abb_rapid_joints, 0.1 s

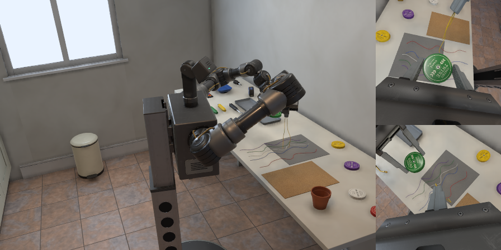R joints 124 3 -109 95 -40 14 -51, 536 112 243, 24 50 -83, 90 -43 0, 0. L joints 87 58 -66 106 -70 26 -112, 525 248 198, 13 -70 -70, -98 -18 0, 69. Torso joints 679. Base. Camera -107 -1478 1019, 8 90 -43, 99 -13 -7
T_ROB_R: MoveAbsJ [124.4,3.4,-108.7,95.0,-40.0,13.7,-50.7], vmax, fine, tool0;
T_ROB_R: g_MoveTo 0.0;
T_ROB_L: MoveAbsJ [87.2,58.3,-66.0,106.0,-69.8,26.1,-111.8], vmax, fine, tool0;
T_ROB_L: g_MoveTo 69.1;
Set_torso [679.4];
Set_base [0.0,0.0,0.0];

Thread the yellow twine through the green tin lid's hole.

T_ROB_R: MoveAbsJ [126.5,3.5,-107.5,93.5,-41.2,16.8,-50.6], vmax, fine, tool0;
T_ROB_L: MoveAbsJ [87.2,57.2,-65.7,106.5,-69.5,25.2,-110.3], vmax, fine, tool0;
T_ROB_L: g_MoveTo 54.8;
